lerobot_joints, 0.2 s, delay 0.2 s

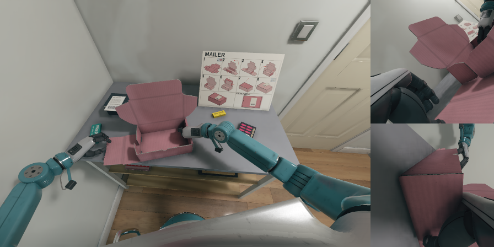R joints 23 29 -39 97 49 -35 -71, 518 -100 24, 69 5 -73, 5 99 11, 4, tips 12 37 123, 20 56 123, 5 58 123. L joints 5 36 -3 89 105 -41 -78, 497 279 47, 46 -39 -80, -59 53 -60, 27, tips 12 -24 124, 21 -66 125, 4 -66 125. Torso joints 332. Base. Camera 131 -15 581, 61 -12 -78, -19 -98 0
{"right_j1.pos": 23.5, "right_j2.pos": 29.1, "right_j3.pos": -39.3, "right_j4.pos": 96.8, "right_j5.pos": 49.0, "right_j6.pos": -34.5, "right_j7.pos": -70.7, "right_grip.pos": 5, "right_thumb_x.pos": 11.6, "right_thumb_y.pos": 37.5, "right_thumb_z.pos": 122.5, "right_index_x.pos": 20.5, "right_index_y.pos": 55.6, "right_index_z.pos": 123.5, "right_middle_x.pos": 4.7, "right_middle_y.pos": 58.3, "right_middle_z.pos": 123.3, "left_j1.pos": 4.9, "left_j2.pos": 35.5, "left_j3.pos": -3.3, "left_j4.pos": 88.6, "left_j5.pos": 105.4, "left_j6.pos": -40.5, "left_j7.pos": -77.8, "left_grip.pos": 29, "left_thumb_x.pos": 12.0, "left_thumb_y.pos": -23.9, "left_thumb_z.pos": 124.4, "left_index_x.pos": 20.8, "left_index_y.pos": -66.4, "left_index_z.pos": 125.4, "left_middle_x.pos": 3.8, "left_middle_y.pos": -66.4, "left_middle_z.pos": 125.3, "t1.pos": 331.6, "forward.pos": 0.0, "left.pos": 0.0, "turn_left.pos": 0.0}

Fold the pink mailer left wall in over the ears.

{"right_j1.pos": 22.8, "right_j2.pos": 28.4, "right_j3.pos": -40.6, "right_j4.pos": 93.7, "right_j5.pos": 49.1, "right_j6.pos": -30.8, "right_j7.pos": -73.8, "right_grip.pos": 0, "right_thumb_x.pos": 16.9, "right_thumb_y.pos": 53.3, "right_thumb_z.pos": 117.1, "right_index_x.pos": 20.8, "right_index_y.pos": 47.8, "right_index_z.pos": 120.1, "right_middle_x.pos": 4.8, "right_middle_y.pos": 55.0, "right_middle_z.pos": 122.0, "left_j1.pos": 5.3, "left_j2.pos": 30.5, "left_j3.pos": 0.9, "left_j4.pos": 87.0, "left_j5.pos": 114.4, "left_j6.pos": -47.6, "left_j7.pos": -87.7, "left_grip.pos": 14, "left_thumb_x.pos": 17.8, "left_thumb_y.pos": -29.4, "left_thumb_z.pos": 124.6, "left_index_x.pos": 20.8, "left_index_y.pos": -66.4, "left_index_z.pos": 125.4, "left_middle_x.pos": 3.1, "left_middle_y.pos": -65.9, "left_middle_z.pos": 124.6, "t1.pos": 331.1, "forward.pos": 0.1, "left.pos": 0.0, "turn_left.pos": 0.0}
